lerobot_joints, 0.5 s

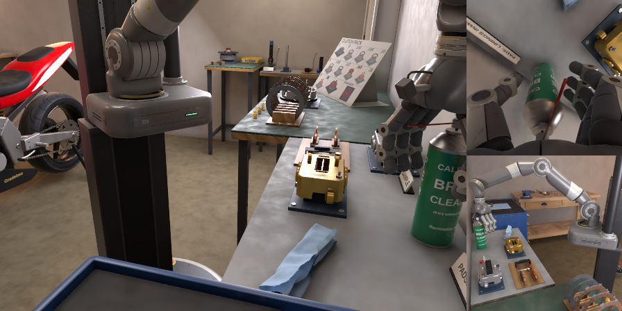R joints -12 46 10 65 -32 82 -167, 713 214 132, 0 0 -100, -97 25 0, 84, tips 0 -55 176, 30 53 178, 0 53 178, -30 53 178. Torso joints 735. Base. Camera 951 -347 357, -75 55 -36, 59 81 1
{"j1.pos": -12.4, "j2.pos": 46.3, "j3.pos": 10.4, "j4.pos": 64.8, "j5.pos": -31.6, "j6.pos": 82.4, "j7.pos": -166.9, "grip.pos": 55, "thumb_x.pos": 0.0, "thumb_y.pos": -54.5, "thumb_z.pos": 176.1, "index_x.pos": 30.3, "index_y.pos": 53.2, "index_z.pos": 178.0, "middle_x.pos": 0.0, "middle_y.pos": 53.2, "middle_z.pos": 178.0, "ring_x.pos": -30.3, "ring_y.pos": 53.2, "ring_z.pos": 178.0, "t1.pos": 735.1, "forward.pos": 0.0, "left.pos": 0.0, "turn_left.pos": 0.0}

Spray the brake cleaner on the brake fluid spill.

{"j1.pos": -15.2, "j2.pos": 50.4, "j3.pos": 10.4, "j4.pos": 60.3, "j5.pos": -32.3, "j6.pos": 82.7, "j7.pos": -164.6, "grip.pos": 30, "thumb_x.pos": 0.0, "thumb_y.pos": -36.7, "thumb_z.pos": 176.1, "index_x.pos": 30.3, "index_y.pos": 35.3, "index_z.pos": 178.0, "middle_x.pos": 0.0, "middle_y.pos": 35.3, "middle_z.pos": 178.0, "ring_x.pos": -30.3, "ring_y.pos": 35.4, "ring_z.pos": 178.0, "t1.pos": 735.2, "forward.pos": 0.2, "left.pos": 0.0, "turn_left.pos": 0.0}
